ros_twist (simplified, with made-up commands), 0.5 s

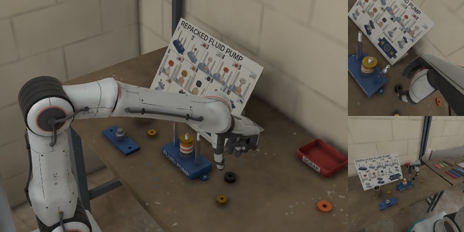R 574 18 85, 1 0 -100, 92 39 1, 53, tips 21 29 177, 34 103 178, 9 103 178, -14 57 94, -30 55 85. Base. Camera -153 -884 1104, 41 68 -60, 86 -52 0

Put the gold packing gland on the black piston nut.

twist: {linear: {x: -0.049, y: 0.095, z: 0.182}, angular: {x: 0.02, y: -0.02, z: 0.26}}
gripper: {position: 0.052}
thumb: {thumb_x: 0.000, thumb_y: 0.000, thumb_z: 0.000}
index: {index_x: 0.000, index_y: 0.000, index_z: 0.000}
middle: {middle_x: 0.000, middle_y: 0.000, middle_z: 0.000}
ring: {ring_x: 0.000, ring_y: 0.000, ring_z: 0.000}
little: {little_x: 0.000, little_y: 0.000, little_z: 0.000}
cmd_vel: {linear: {x: 0.000, y: 0.000}, angular: {z: 0.000}}
